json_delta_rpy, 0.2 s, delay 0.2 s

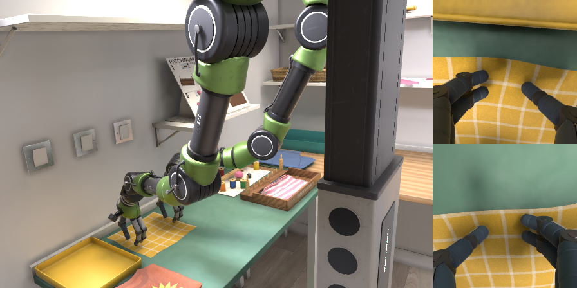R 618 -78 26, -1 0 -100, -100 -1 1, 41, tips 0 -30 146, 12 28 147, -12 29 146. L 617 111 27, -1 0 -100, 100 1 -1, 41, tips 0 30 145, 12 -29 146, -12 -28 146. Base. Camera -315 775 670, 60 -75 -28, -79 -61 -6

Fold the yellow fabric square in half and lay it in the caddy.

{"right": {"position": {"x": -0.2, "y": -0.2, "z": -2.2}}, "left": {"position": {"x": -0.5, "y": 0.0, "z": -2.3}, "rotation": {"roll": -0.3, "pitch": 0.5, "yaw": 0.5}}}
